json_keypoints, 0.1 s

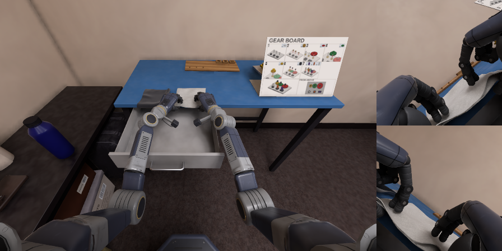R 738 -51 849, 68 26 -69, 64 24 73, 31, tips 15 21 125, 23 67 125, 6 67 125, -10 40 66, -21 39 59. L 732 51 848, 65 -33 -68, -61 30 -73, 12, tips 16 -31 124, 24 -59 125, 6 -57 125, -10 -40 66, -22 -40 59. Base. Head 0 46. Camera 115 0 1322, 69 0 -72, 0 -100 0
{"right": {"points": [656.5, -82.4, 931.2, 721.6, -57.5, 830.3, 754.1, -45.2, 867.0], "thumb": [15.1, 21.3, 124.5], "index": [23.3, 66.7, 125.4], "middle": [6.2, 67.0, 125.2], "ring": [-9.6, 40.5, 65.6], "little": [-21.2, 38.9, 59.5]}, "left": {"points": [653.8, 90.4, 930.2, 722.7, 55.9, 836.8, 742.2, 46.3, 860.1], "thumb": [15.6, -31.3, 124.3], "index": [23.7, -59.4, 125.3], "middle": [6.5, -56.9, 125.4], "ring": [-10.0, -40.1, 65.8], "little": [-21.6, -39.5, 59.2]}, "base": [0.0, 0.0, 0.000], "head": [0.002, 0.799]}

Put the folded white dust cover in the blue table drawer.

{"right": {"points": [654.1, -83.5, 931.3, 722.9, -57.5, 834.2, 749.3, -47.4, 864.5], "thumb": [15.1, 26.3, 124.5], "index": [23.3, 61.7, 125.4], "middle": [6.2, 62.0, 125.2], "ring": [-9.6, 40.6, 65.2], "little": [-20.9, 38.9, 59.3]}, "left": {"points": [653.3, 90.5, 930.0, 724.7, 54.6, 839.8, 739.0, 47.6, 856.9], "thumb": [14.6, -35.8, 124.3], "index": [23.7, -54.3, 125.3], "middle": [6.5, -52.0, 125.4], "ring": [-10.1, -40.0, 65.8], "little": [-21.0, -39.6, 58.7]}}
